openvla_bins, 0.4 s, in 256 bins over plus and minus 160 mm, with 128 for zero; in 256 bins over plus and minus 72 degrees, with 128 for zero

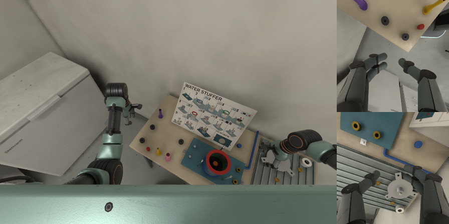R 493 230 696, -2 55 84, 9 -83 55, 52, tips 0 -37 146, 12 32 147, -12 31 147. L -210 39 760, 0 54 84, -1 84 -54, 24, tips 0 21 145, 12 -20 146, -12 -20 147. Base. Head 0 57. Camera 1654, 0 -54 -84

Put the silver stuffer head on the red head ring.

199 133 146 128 129 127 83 128 130 127 128 125 127 128 125 127 128 128 128 128 128 128 49 128 128 128 128 128 128 128 128 128 128 128 128 128 128
